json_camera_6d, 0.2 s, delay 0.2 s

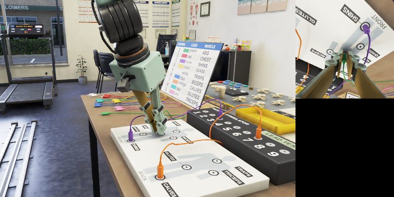R 31 83 768, 28 79 55, -77 -16 62, 12. Base. Camera 1117, 0 -97 -25
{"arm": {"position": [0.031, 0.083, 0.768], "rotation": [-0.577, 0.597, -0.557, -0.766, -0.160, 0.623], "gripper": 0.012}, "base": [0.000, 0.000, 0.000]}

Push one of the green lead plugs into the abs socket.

{"arm": {"position": [0.030, 0.092, 0.771], "rotation": [-0.581, 0.587, -0.564, -0.766, -0.160, 0.622], "gripper": 0.000}, "base": [0.000, 0.000, 0.000]}
